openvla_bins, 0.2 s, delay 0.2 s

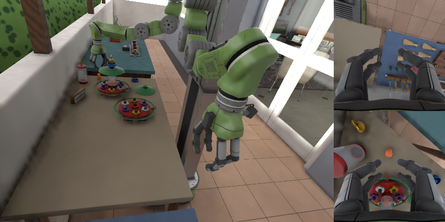R -478 -319 1293, -13 83 54, 71 -31 64, 35, tips 18 -25 146, 18 26 147, -18 25 146, -18 -26 147. L 108 113 457, -14 83 54, 38 55 -75, 36, tips 18 26 147, 18 -26 147, -18 -26 147, -18 26 147. Base. Camera 611, 13 -83 -54

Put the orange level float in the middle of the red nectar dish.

128 128 129 128 128 127 71 128 128 128 128 128 128 128 128 128 128 128 128 128 128 128 128 128 128 73 128 128 128 128 128 128 128 128 128 128 128 128 128 128 128
